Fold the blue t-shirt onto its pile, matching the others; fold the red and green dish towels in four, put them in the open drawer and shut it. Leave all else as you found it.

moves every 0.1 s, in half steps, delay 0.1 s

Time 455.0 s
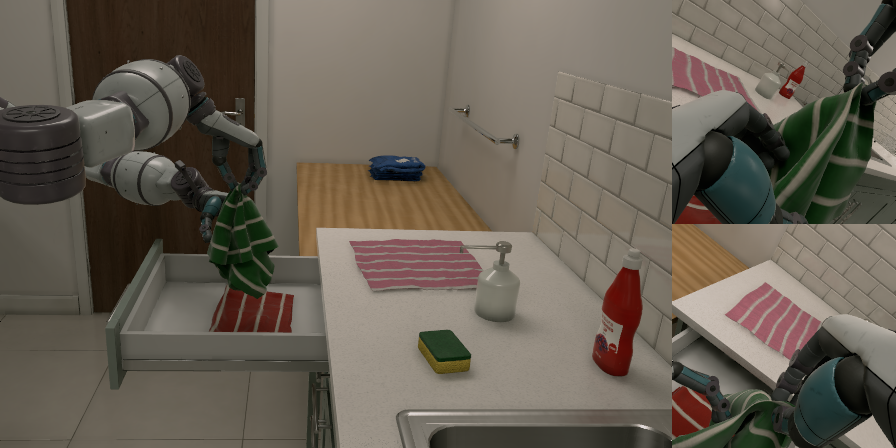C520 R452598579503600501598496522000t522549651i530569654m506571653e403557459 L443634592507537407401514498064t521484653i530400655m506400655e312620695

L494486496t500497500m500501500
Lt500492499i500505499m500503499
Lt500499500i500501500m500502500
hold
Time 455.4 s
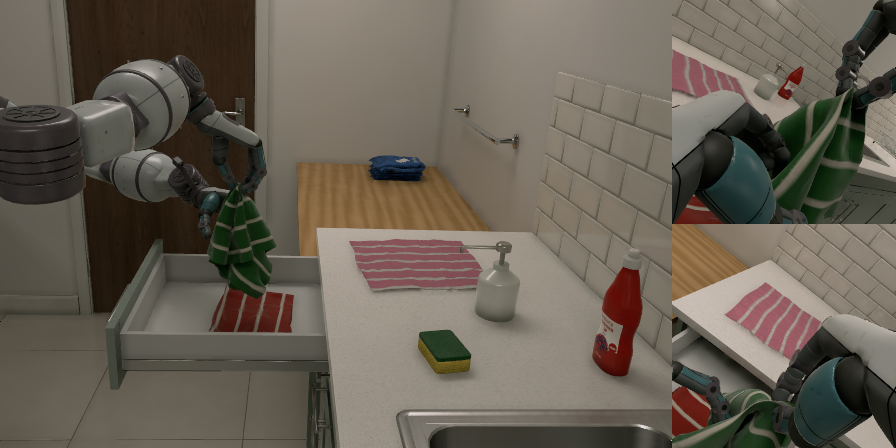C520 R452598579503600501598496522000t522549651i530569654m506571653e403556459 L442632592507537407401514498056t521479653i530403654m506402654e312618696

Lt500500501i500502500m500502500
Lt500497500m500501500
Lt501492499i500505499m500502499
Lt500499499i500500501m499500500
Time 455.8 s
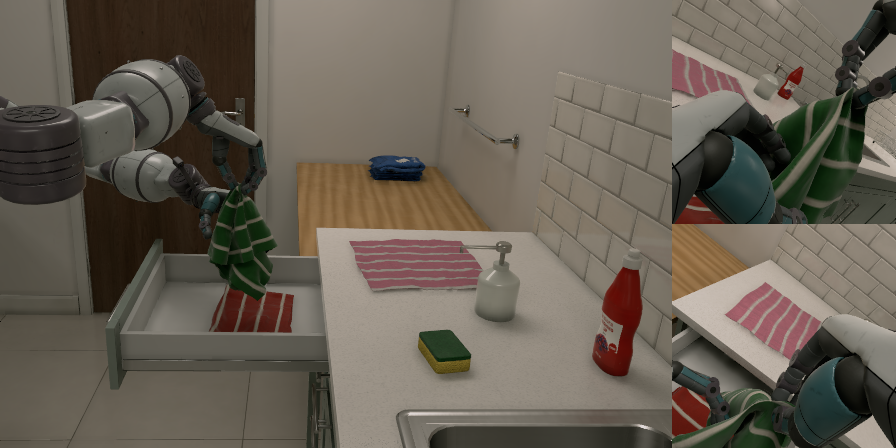C520 R452598579503600501598496522000t522549651i530569654m506571653e403557459 L442632592507537407401514498054t521479653i530405654m506404654e312618696

Lt500496499i500502500m500502500
L498500500t500493499i500505500m500504500
Lt500489499i500508499
Lt500491499i500507499m500504499
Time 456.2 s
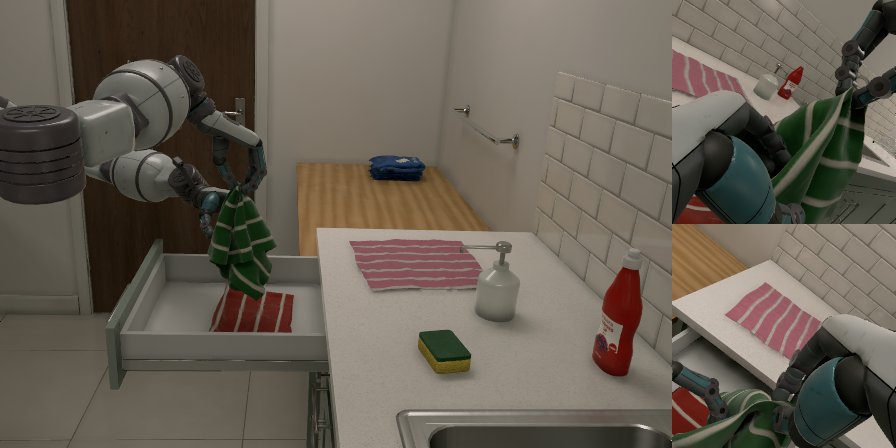C520 R452598579503600501598496522000t522549651i530569654m506571653e403556459 L441632592507537407401514498044t522472652i530409654m506407654e312618696

Lt500493499i500506499m500505499
Lt500495499i500504499
Lt500496500i500503500m500504500
Lt500496500i500503500m500503500
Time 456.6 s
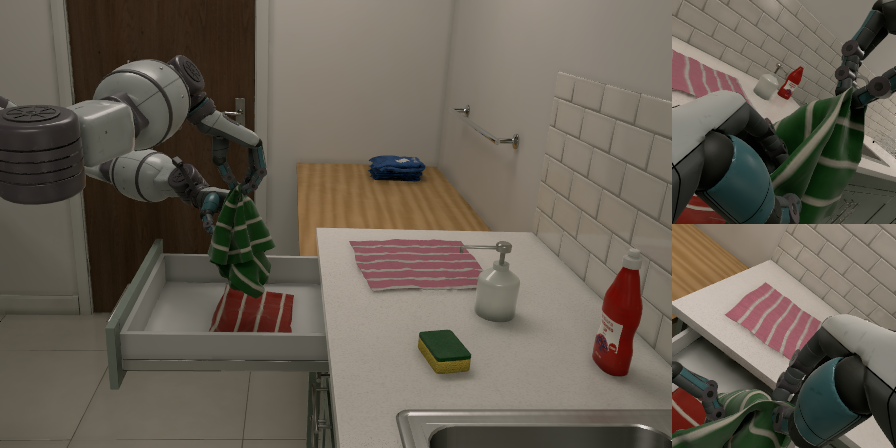C520 R452598579503600501598496522000t522549651i530569654m506571653e403556459 L441632592507537407401514498029t522463651i530416653m506412653e312618696

L498500500i500503500m500503500
Lt500496500i500504500m500504500
L498500498i500504500
Lt500496499m500504500
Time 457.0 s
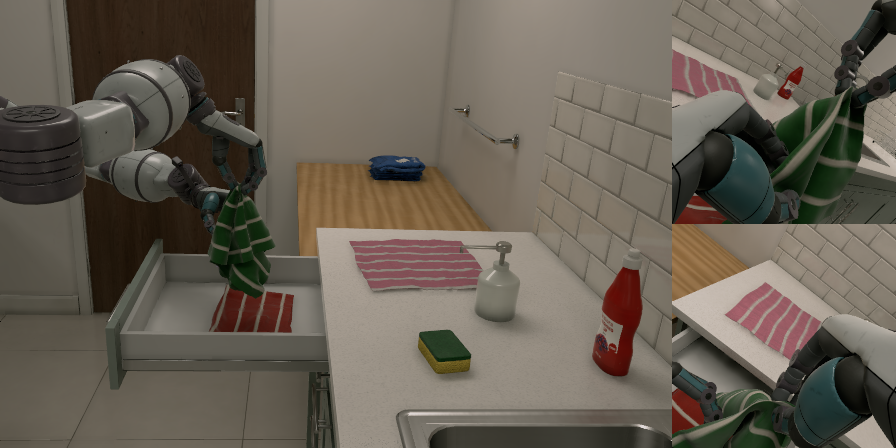C520 R452598579503600501598496522000t522549651i530569654m506571653e403557459 L441632592507537407401514498021t522459651i530420653m506416653e312618697

Lt500496499i500503499m500504500
Li500503499
Lt500497500m500502500
L498500500i500502500m500502500
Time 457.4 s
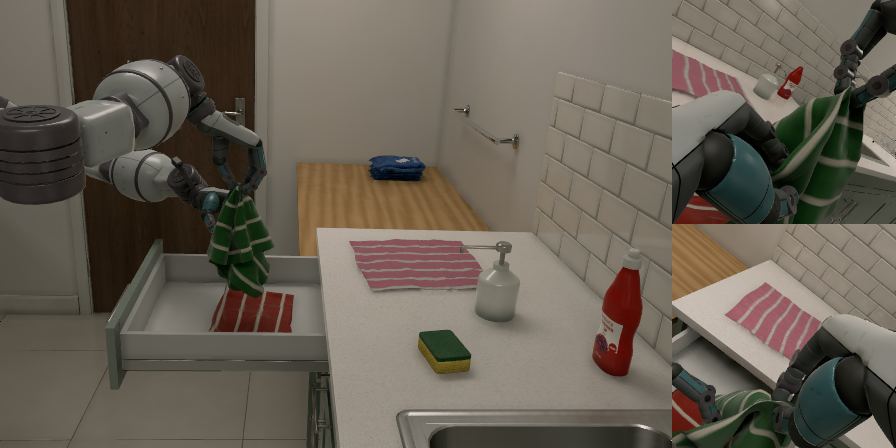C520 R452598579503600501598496522000t522549651i530569654m506571653e403557459 L441632592507537407401514498013t522455650i530424652m506420653e312618697

Lt500498500i500502500
Lt500498500i500502500m500502500
Lt500498500i500503500m500502500
Lt500498500m500502500
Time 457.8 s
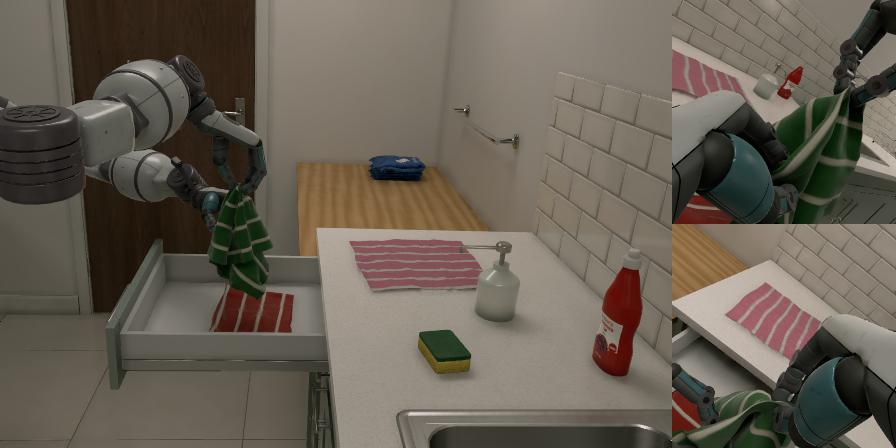C520 R452598579503600501598496522000t522549651i530569654m506571653e403557459 L441632592507537407401514498008t522453651i530426652m506422653e312618697

L498500500t500498500i500502500m500502500
Lt500497500i500502500m500502500
Li500502500m500502500
Lt500497499i500503500m500502500
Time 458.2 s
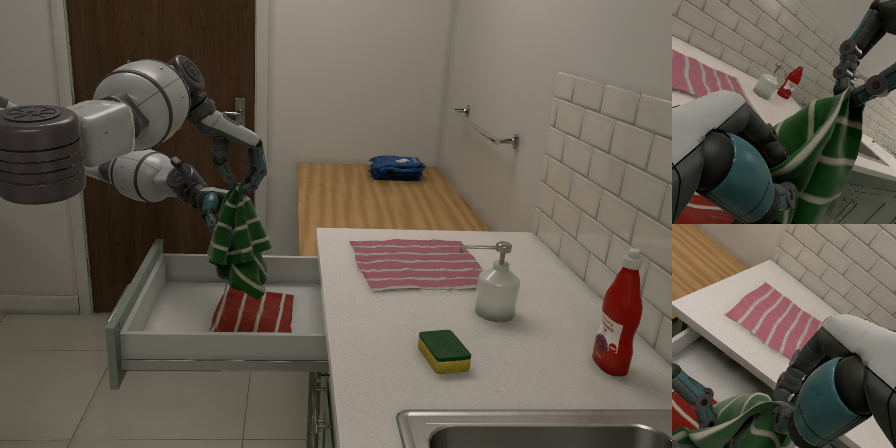C520 R452598579503600501598496522000t522549651i530569654m506571653e403557459 L440632592507537407401514498004t522451651i530428653m506425653e311618697

Lt500497499m500503500
Rt501505499 L498500498i500503499
Li500503499
Ri500495499 L500500500t500497499
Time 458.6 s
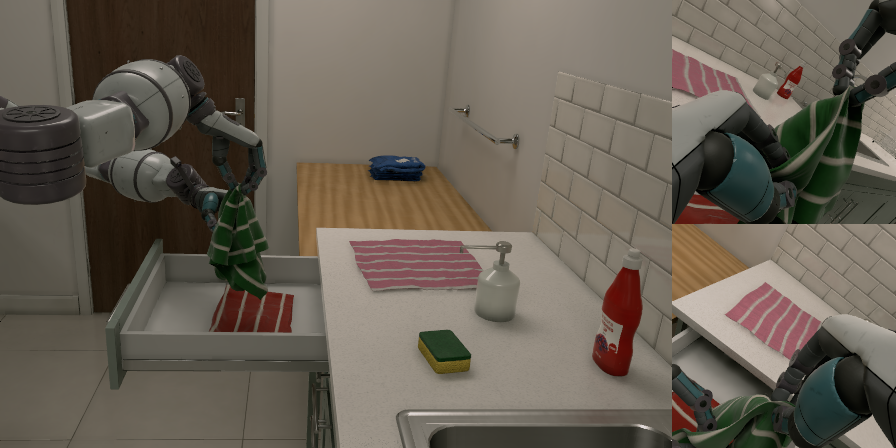C520 R452598579503600501598496522000t522549651i530570654m506571653e403557459 L440632591507537407401514498001t522450651i530430653m506428653e311618697

Rm500498500 Li500503499
Rt501506498 Lm500501499
Ri499494498m500498499
Rm500498499 Lm500501500
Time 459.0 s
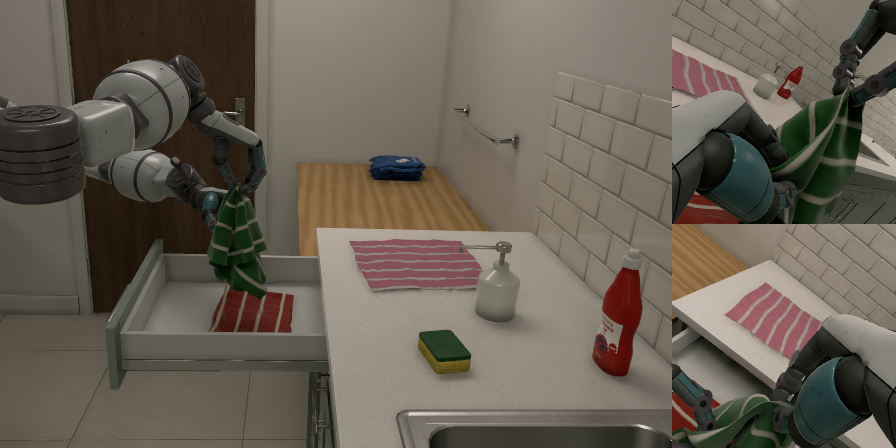C520 R452598579503600501598496522000t522549651i530569654m506570654e403557459 L440632592507537407401514498000t522450651i530430653m506428653e311618697

hold
hold
hold
Lt500496499
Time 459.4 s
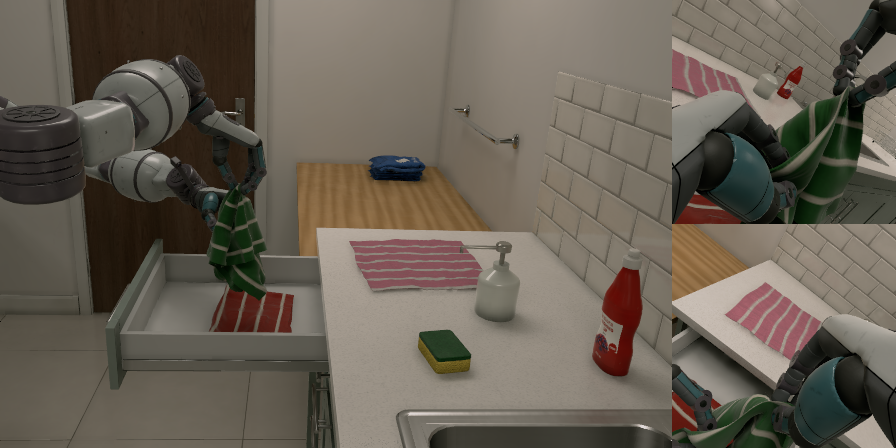C520 R452598579503600501598496522000t522549651i529569654m506569653e403556459 L440632592507537407401514498000t522450651i530430653m506428653e311618697

hold
Li500504499
hold
hold
Lm500501500
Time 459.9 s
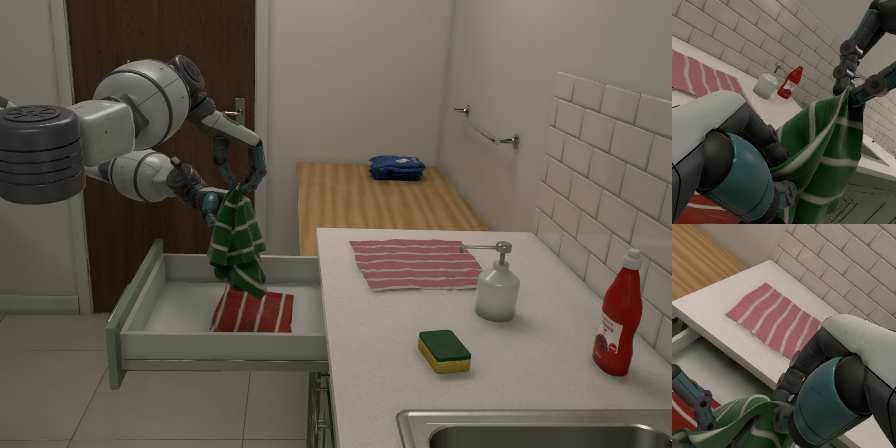C520 R452598579503600501598496522000t522549651i529569654m506569653e403557459 L440632592507537407401514498000t522449651i530430653m506428653e311618697

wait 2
Lm500501499
hold
L502498504506500500500
R500500498 L507492518518500501500
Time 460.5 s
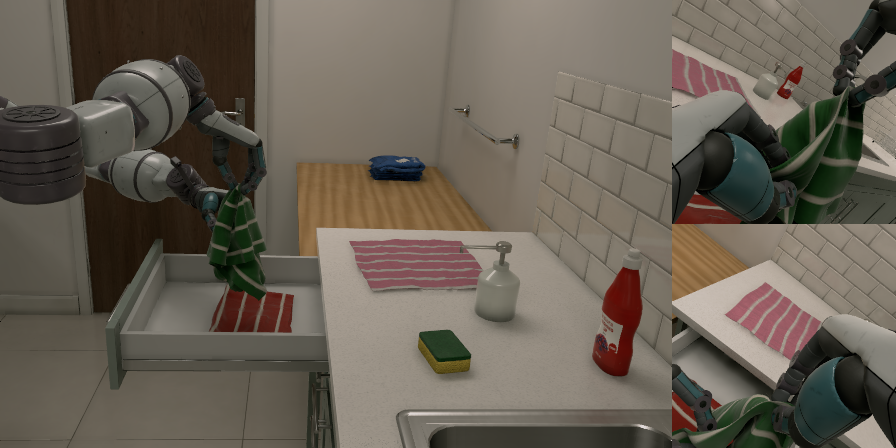C520 R452598579503600501598496522000t522549651i529569654m506569653e403557459 L440632592507537407401514498000t522450651i530430653m506429653e311618697

R500500496 L512484531528500502500
R500502496 L514482537532500502500
R500504496 L514484533534500502500
R502506496 L514482529534500502500
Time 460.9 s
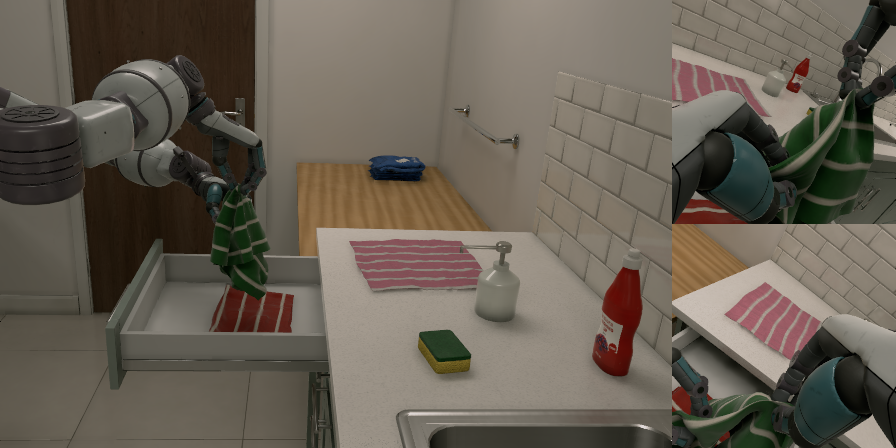C520 R452598579503600501598496522000t522549651i529569654m506569653e403557458 L443630597507552415401514500000t522450651i530430653m506429653e316605703

R502504494 L514480525534500502500e525446514
R500506494 L514482523534500502500e527450510
R500506494 L513480521534500502500
R500508494 L511478517534500502500
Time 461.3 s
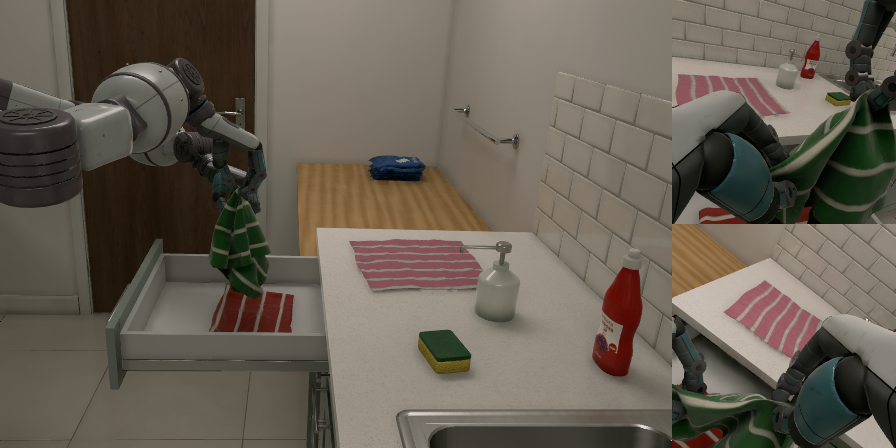C520 R452600578503600501598496522000t522549651i529569654m506569653e403557457 L446628604506571430401512503000t522450651i530430653m506429653e321594706

R500508494 L511476513534500502500
R499508492 L511478513534500502500
R499510492 L511478511534500502500
R499510492 L511474507534500502500
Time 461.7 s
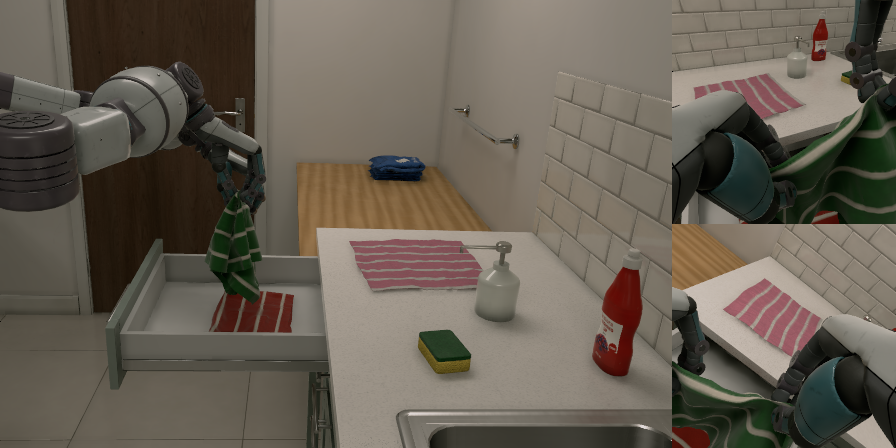C520 R452601576503600501598496522000t522549651i529569654m506569653e402558456 L448624608506586450401510506000t522449651i530430653m506429653e327586706

R499512490e495496492 L508474501534500502500
R501512490e495496492 L508474501534500502500
R501510490 L508474499532502502500
R499512490 L504476496530500502500
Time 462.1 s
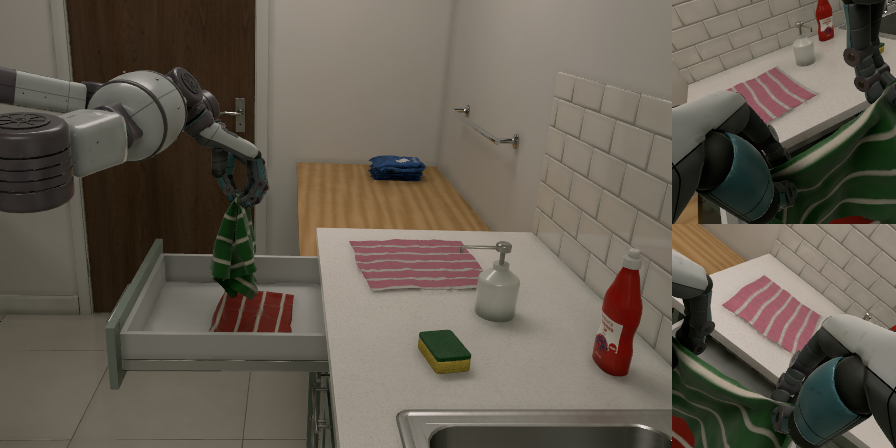C520 R452604575504600501598496522000t522549651i529569654m506570653e401558454 L450619610505596472401507508000t522449651i530430653m506429653e335579703

R499512490 L500478494530500500500
R499512490 L499476492530500500500
R499510492 L500482494524500502500e533466482
L500488496514500501500
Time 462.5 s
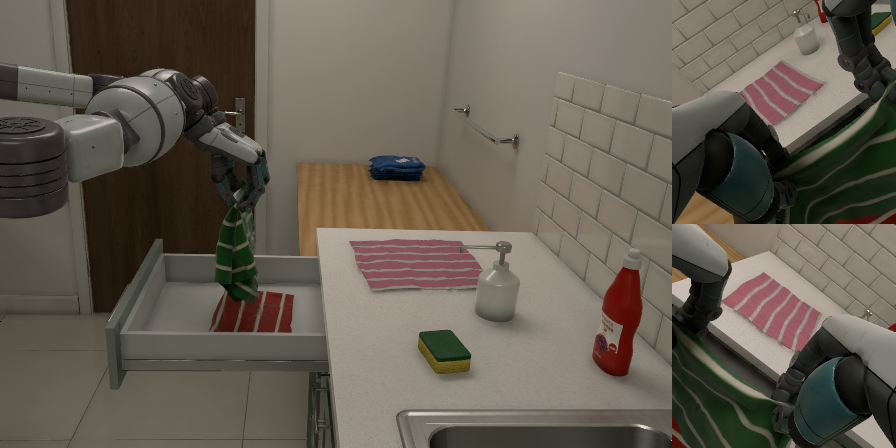C520 R452606572503600501598496522000t522549651i529569654m506570653e400560452 L450614611504600494401505509000t522450651i530430653m506429653e342573699

hold
hold
L500500500
hold
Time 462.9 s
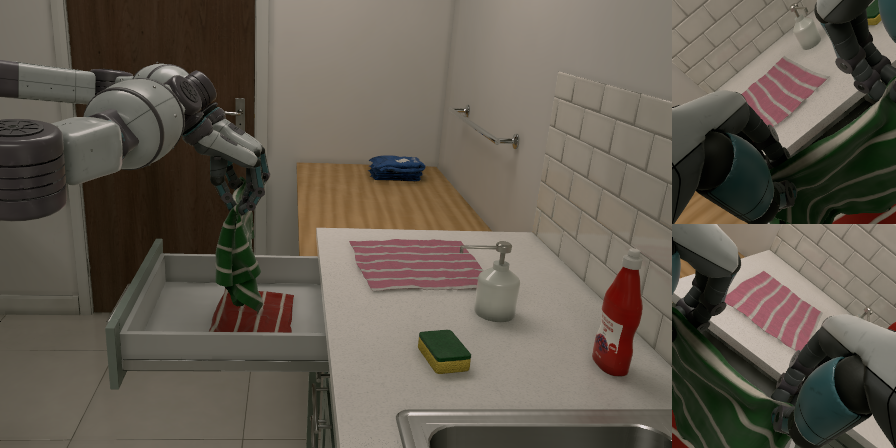C520 R452607572503600501598496522000t522549651i529569654m506570653e400560452 L450613610504600500401504509000t522450651i530430653m506429653e345570698

hold
L500500498
L500500498
R500500500
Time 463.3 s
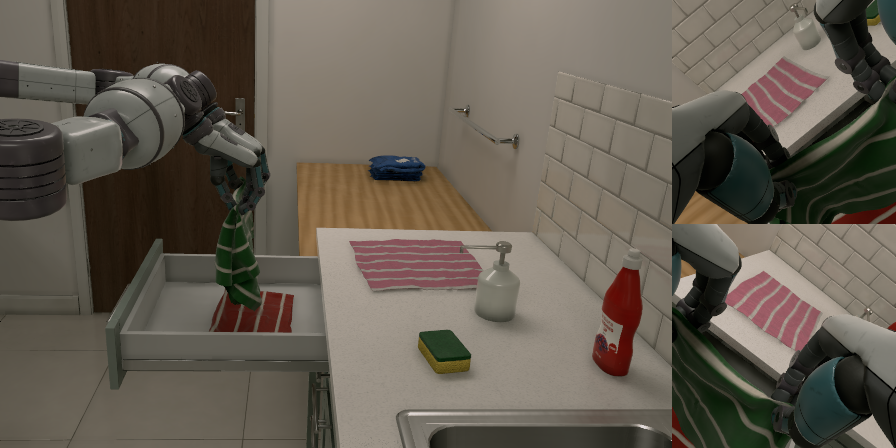C520 R452607572503600501598496522000t522549651i529569654m506570653e400560452 L450613610504600500401504509000t522450651i530430653m506429653e345570698

hold
hold
hold
hold
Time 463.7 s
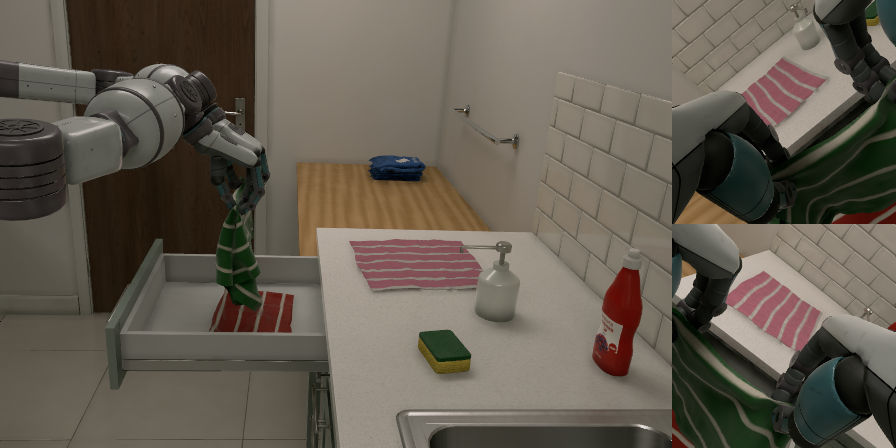C520 R452607572503600501598496522000t522549651i529569654m506570653e400560452 L450613610504600500401504509000t522450651i530430653m506429653e345570698

hold
hold
hold
hold
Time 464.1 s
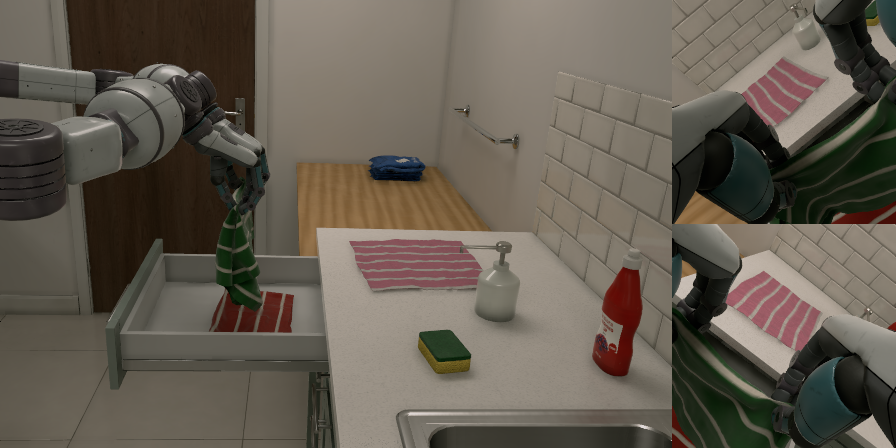C520 R452607572503600501598496522000t522549651i529569654m506570653e400560452 L450613610504600500401504509000t522450651i530430653m506429653e345570698

hold
hold
hold
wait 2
R500494500 L498506500490500501500t500498500i500502500m500499501
